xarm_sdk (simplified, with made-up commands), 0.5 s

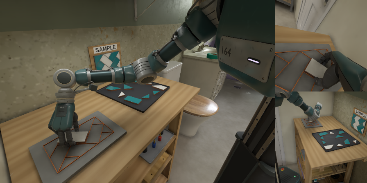R 556 -75 35, 2 -8 -100, -8 99 -8, 44, tips 15 16 124, 24 76 125, 6 76 125, -11 43 56, -22 42 51. Base. Camera 294 263 424, 3 -87 -49, -100 -2 -1
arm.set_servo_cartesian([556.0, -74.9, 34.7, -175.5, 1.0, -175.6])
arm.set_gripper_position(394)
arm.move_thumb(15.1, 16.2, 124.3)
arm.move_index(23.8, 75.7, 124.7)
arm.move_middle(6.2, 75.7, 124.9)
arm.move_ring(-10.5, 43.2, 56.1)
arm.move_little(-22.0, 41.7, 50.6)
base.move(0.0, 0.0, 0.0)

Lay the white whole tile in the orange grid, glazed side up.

arm.set_servo_cartesian([557.9, -75.8, 34.1, -178.0, -0.2, -175.6])
arm.set_gripper_position(265)
arm.move_thumb(15.9, 28.1, 122.9)
arm.move_index(23.4, 70.3, 123.9)
arm.move_middle(6.1, 70.9, 123.9)
arm.move_ring(-10.7, 43.5, 56.0)
arm.move_little(-21.6, 41.7, 50.6)
base.move(-0.1, 0.0, 0.0)
